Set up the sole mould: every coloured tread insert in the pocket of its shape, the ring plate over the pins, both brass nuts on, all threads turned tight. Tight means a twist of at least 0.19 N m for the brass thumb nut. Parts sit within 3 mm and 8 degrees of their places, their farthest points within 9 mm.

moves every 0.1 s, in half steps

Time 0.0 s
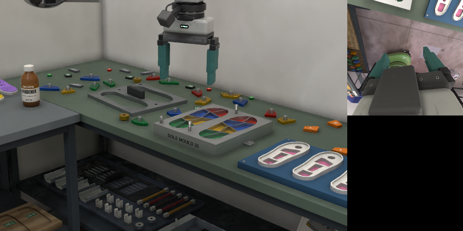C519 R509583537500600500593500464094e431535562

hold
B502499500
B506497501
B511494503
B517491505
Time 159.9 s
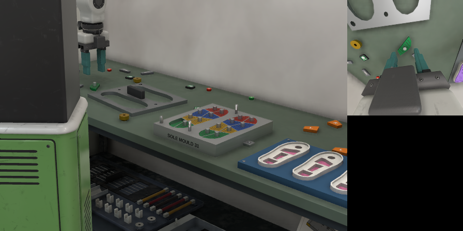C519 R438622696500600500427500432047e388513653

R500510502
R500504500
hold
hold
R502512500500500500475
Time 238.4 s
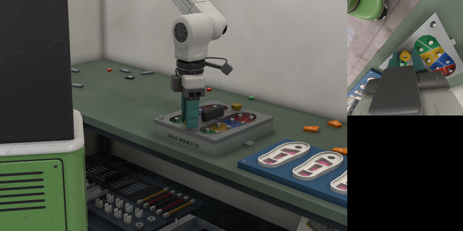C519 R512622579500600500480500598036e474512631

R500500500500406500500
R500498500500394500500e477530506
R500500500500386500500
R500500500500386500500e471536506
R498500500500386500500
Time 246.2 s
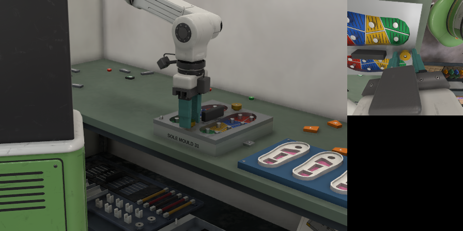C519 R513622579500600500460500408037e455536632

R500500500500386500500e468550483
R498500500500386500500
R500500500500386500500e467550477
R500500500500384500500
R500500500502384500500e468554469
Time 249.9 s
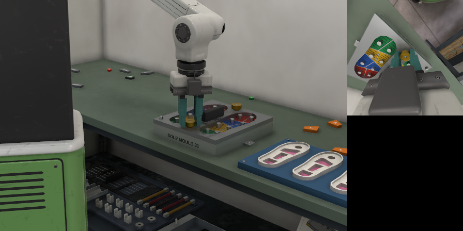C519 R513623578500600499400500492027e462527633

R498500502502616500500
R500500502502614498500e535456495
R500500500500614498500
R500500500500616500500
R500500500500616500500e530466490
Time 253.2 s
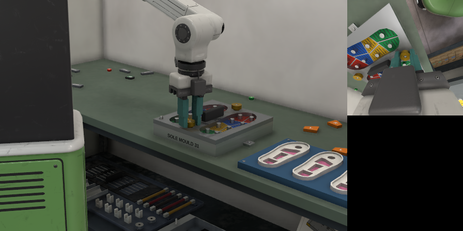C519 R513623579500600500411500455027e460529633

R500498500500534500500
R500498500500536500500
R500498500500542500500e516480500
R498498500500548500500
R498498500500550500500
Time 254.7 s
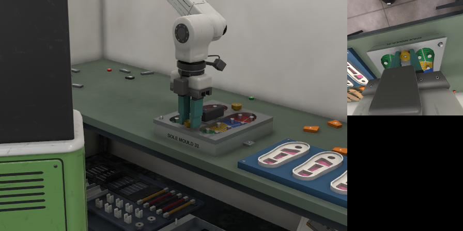C519 R513623579500600500429500570027e470517632

hold
hold
hold
hold
R500500500500516500500e510488498
R500500500500530500500
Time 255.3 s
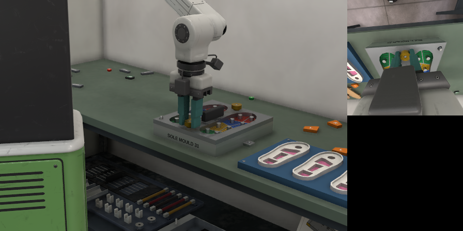C519 R513623578500600500421500561026e470518632

R500500500502526500500
hold
hold
R500500500500506500510
hold
hold
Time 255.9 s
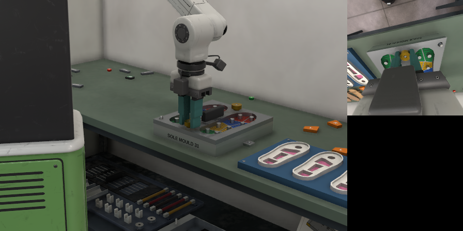C519 R513623579500600500429500570026e471517632

hold
hold
hold
hold
hold
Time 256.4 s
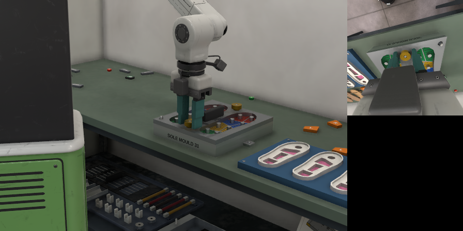C519 R513623579500600500430500571036e471517632

R500472500
R500442500
R500410500
R500396500e491428517
R500406500e492434513
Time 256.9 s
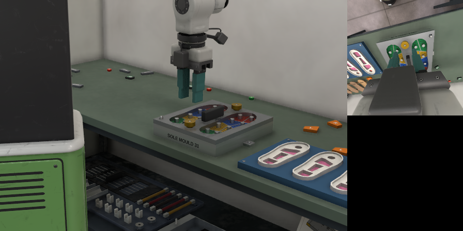C519 R513604579500600500430500572036e469505635

R500432498e495452507
R498464498e495474505
Re497490504
hold
hold
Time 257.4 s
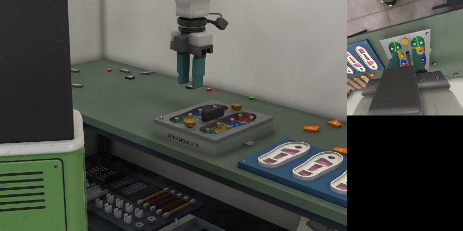C519 R512597578500600500430500571036e468499636

hold
hold
hold
R502502500
hold
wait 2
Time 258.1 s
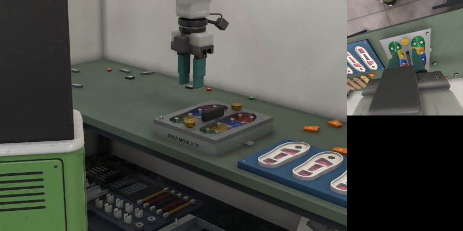C519 R513597579500600500430500571036e469499636

hold
hold
hold
hold
hold
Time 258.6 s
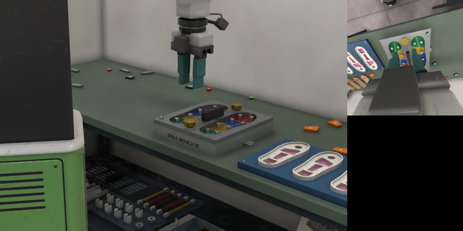C519 R513597579500600500430500571036e469499636

done
